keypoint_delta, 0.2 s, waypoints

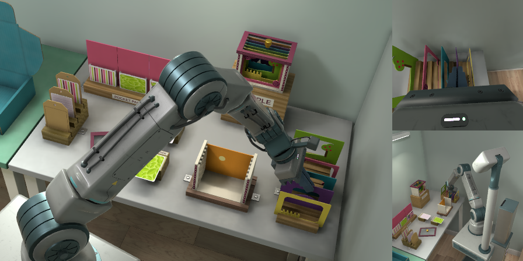R 355 1034 838, 61 78 -15, -29 4 -96, 1. Camera 1158, 5 71 70, 100 -7 0

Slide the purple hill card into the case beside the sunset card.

R500497500499500496501500504
